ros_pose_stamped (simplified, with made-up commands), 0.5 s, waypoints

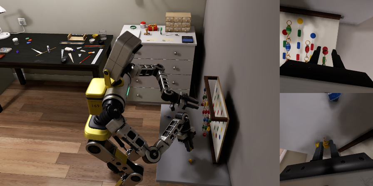R 494 -152 50, 30 -31 -90, 67 74 -3, 21. L 538 119 165, 95 0 -32, 4 99 10, 37. Base. Camera 333 -1134 1205, -10 79 -61, 99 11 -3
right_pose: {position: {x: 0.4942, y: -0.1519, z: 0.0503}, orientation: {x: 0.349, y: 0.911, z: -0.093, w: 0.198}}
right_gripper: {position: 0.0210}
left_pose: {position: {x: 0.5383, y: 0.1186, z: 0.1649}, orientation: {x: 0.045, y: 0.812, z: 0.029, w: 0.581}}
left_gripper: {position: 0.0369}
base: {forward: 0.0000, left: 0.0000, turn_left: 0.000}

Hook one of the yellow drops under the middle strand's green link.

right_pose: {position: {x: 0.4945, y: -0.1396, z: 0.0503}, orientation: {x: 0.171, y: 0.955, z: -0.114, w: 0.213}}
right_gripper: {position: 0.0162}
left_pose: {position: {x: 0.5157, y: 0.1222, z: 0.1388}, orientation: {x: 0.161, y: 0.871, z: 0.082, w: 0.458}}
base: {forward: -0.0002, left: 0.0000, turn_left: 0.000}
